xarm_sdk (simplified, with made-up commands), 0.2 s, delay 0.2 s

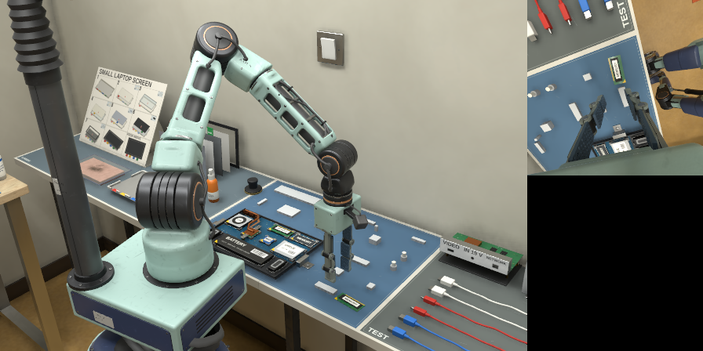R 340 -195 846, 1 0 -100, -97 25 -1, 44. Base. Camera -665 -659 1655, 75 49 -45, 52 -85 -6
arm.set_servo_cartesian([339.9, -194.9, 845.8, -179.5, 0.1, -104.3])
arm.set_gripper_position(271)
base.move(0.0, 0.0, 0.0)

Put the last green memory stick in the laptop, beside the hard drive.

arm.set_servo_cartesian([311.3, -240.0, 828.2, -179.7, -0.4, -104.8])
base.move(-0.1, 0.1, 0.0)
